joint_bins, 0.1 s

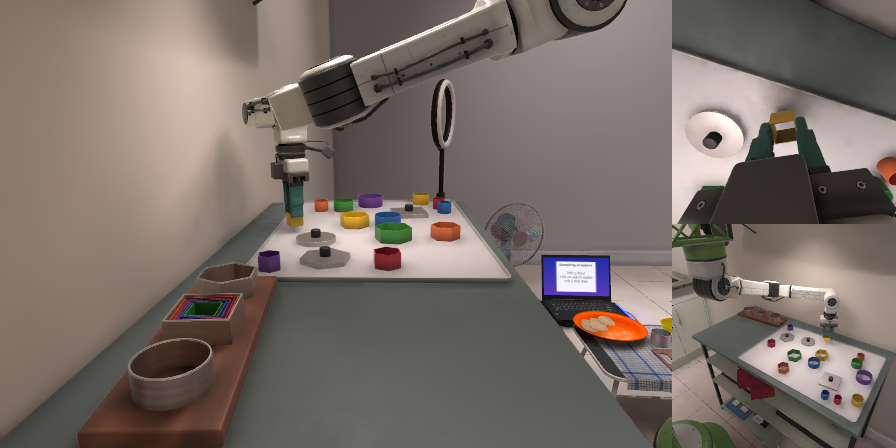R joints -21 70 86 70 -69 -87 -90, 860 -178 53, 0 0 -100, 65 -76 0, 30. Torso joints 435. Base. Camera 446 818 289, 29 -92 -25, -96 -29 -3

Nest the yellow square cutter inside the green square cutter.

124 132 125 135 126 122 130 66 128 128 128 128
